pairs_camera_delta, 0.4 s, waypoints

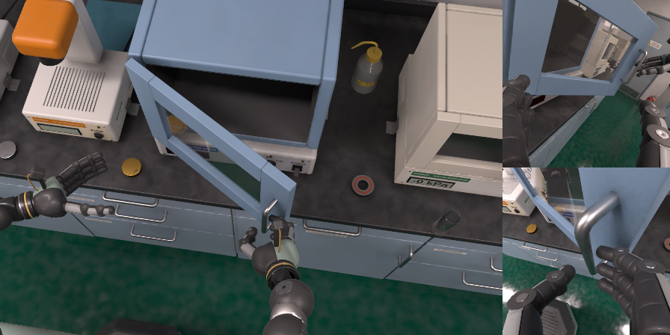R 27 135 1110, -18 -41 89, 98 -14 14, 26, tips 0 -23 145, 23 21 147, 0 21 147, -23 21 146. L -335 41 1178, 95 -26 19, 32 69 -65, 126, tips 0 76 145, 23 -74 147, 0 -74 147, -23 -74 147. Camera 1378, 0 -39 -92

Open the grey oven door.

R: position x=+49 y=+5 z=-39 rotation rx=-2.7 ry=-4.0 rz=+5.4 thumb thumb_x=+0 thumb_y=+0 thumb_z=+0 index index_x=+0 index_y=+0 index_z=+0 middle middle_x=+0 middle_y=+0 middle_z=+0 ring ring_x=+0 ring_y=+0 ring_z=+0 | L: position x=+0 y=+1 z=+0
